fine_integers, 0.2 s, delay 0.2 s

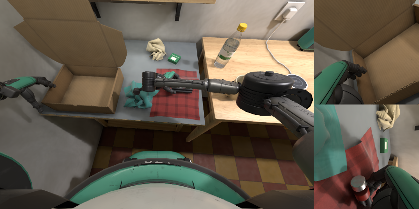R 485 -87 24, -10 -64 -76, 100 -5 -9, 24, tips 15 26 124, 21 65 125, 5 65 126, -12 58 122, -27 61 109. L 381 459 115, 0 0 -100, -100 0 0, 96, tips 15 12 123, 21 -106 124, 4 -106 125, -13 -107 122, -28 -104 102. Base. Head 0 55. Camera 129 0 541, 45 0 -89, 0 -100 0
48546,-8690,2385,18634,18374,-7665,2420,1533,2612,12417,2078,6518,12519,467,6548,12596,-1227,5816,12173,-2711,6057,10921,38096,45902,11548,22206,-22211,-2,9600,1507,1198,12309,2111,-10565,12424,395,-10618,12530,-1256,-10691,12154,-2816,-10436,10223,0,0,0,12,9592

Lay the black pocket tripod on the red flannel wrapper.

48586,-8716,1939,18633,18372,-7666,918,1682,4823,11760,2027,5369,12192,488,5570,12217,-1229,5812,12175,-2711,5957,10921,38098,45898,11575,22209,-22212,0,9600,1506,1197,12309,2112,-10564,12424,395,-10617,12530,-1257,-10691,12154,-2817,-10436,10223,0,0,0,12,9588
